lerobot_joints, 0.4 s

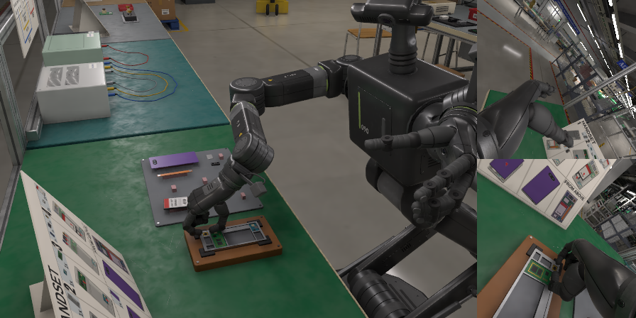R joints 95 0 -91 78 45 -83 82, 585 98 18, 6 -3 -100, 100 -1 6, 7, tips 17 31 106, 19 61 108, 6 44 67, -10 41 60, -22 40 54. L joints 17 76 45 133 41 -95 133, 417 495 381, 99 -6 -15, -4 -99 11, 96, tips 15 12 123, 21 -106 124, 4 -106 125, -13 -107 122, -28 -104 102. Torso joints 180. Base. Camera 752 903 665, -26 -84 -48, -96 30 0
{"right_j1.pos": 95.1, "right_j2.pos": 0.0, "right_j3.pos": -91.0, "right_j4.pos": 77.9, "right_j5.pos": 45.2, "right_j6.pos": -82.5, "right_j7.pos": 81.6, "right_grip.pos": 7, "right_thumb_x.pos": 17.4, "right_thumb_y.pos": 31.2, "right_thumb_z.pos": 106.2, "right_index_x.pos": 18.7, "right_index_y.pos": 61.3, "right_index_z.pos": 108.1, "right_middle_x.pos": 6.4, "right_middle_y.pos": 44.3, "right_middle_z.pos": 67.3, "right_ring_x.pos": -9.6, "right_ring_y.pos": 41.1, "right_ring_z.pos": 60.3, "right_little_x.pos": -21.8, "right_little_y.pos": 40.1, "right_little_z.pos": 54.2, "left_j1.pos": 16.7, "left_j2.pos": 75.8, "left_j3.pos": 45.4, "left_j4.pos": 133.3, "left_j5.pos": 41.1, "left_j6.pos": -94.9, "left_j7.pos": 133.3, "left_grip.pos": 100, "left_thumb_x.pos": 15.0, "left_thumb_y.pos": 12.0, "left_thumb_z.pos": 123.1, "left_index_x.pos": 21.1, "left_index_y.pos": -105.6, "left_index_z.pos": 124.2, "left_middle_x.pos": 4.0, "left_middle_y.pos": -106.2, "left_middle_z.pos": 125.3, "left_ring_x.pos": -12.6, "left_ring_y.pos": -106.9, "left_ring_z.pos": 121.5, "left_little_x.pos": -28.2, "left_little_y.pos": -104.4, "left_little_z.pos": 102.2, "t1.pos": 180.2, "forward.pos": 0.0, "left.pos": 0.0, "turn_left.pos": 0.0}

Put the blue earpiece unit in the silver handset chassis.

{"right_j1.pos": 96.3, "right_j2.pos": 2.0, "right_j3.pos": -88.8, "right_j4.pos": 79.2, "right_j5.pos": 47.8, "right_j6.pos": -83.2, "right_j7.pos": 79.3, "right_grip.pos": 7, "right_thumb_x.pos": 17.4, "right_thumb_y.pos": 30.4, "right_thumb_z.pos": 106.3, "right_index_x.pos": 17.7, "right_index_y.pos": 62.4, "right_index_z.pos": 108.1, "right_middle_x.pos": 6.4, "right_middle_y.pos": 43.3, "right_middle_z.pos": 71.9, "right_ring_x.pos": -9.6, "right_ring_y.pos": 40.6, "right_ring_z.pos": 62.8, "right_little_x.pos": -21.8, "right_little_y.pos": 40.1, "right_little_z.pos": 55.7, "left_j1.pos": 16.7, "left_j2.pos": 75.8, "left_j3.pos": 45.4, "left_j4.pos": 133.3, "left_j5.pos": 41.1, "left_j6.pos": -94.9, "left_j7.pos": 133.3, "left_grip.pos": 100, "left_thumb_x.pos": 15.0, "left_thumb_y.pos": 11.9, "left_thumb_z.pos": 123.1, "left_index_x.pos": 21.1, "left_index_y.pos": -105.6, "left_index_z.pos": 124.2, "left_middle_x.pos": 4.0, "left_middle_y.pos": -106.2, "left_middle_z.pos": 125.3, "left_ring_x.pos": -12.6, "left_ring_y.pos": -106.9, "left_ring_z.pos": 121.5, "left_little_x.pos": -28.2, "left_little_y.pos": -104.3, "left_little_z.pos": 102.2, "t1.pos": 180.2, "forward.pos": 0.1, "left.pos": -0.2, "turn_left.pos": 0.0}
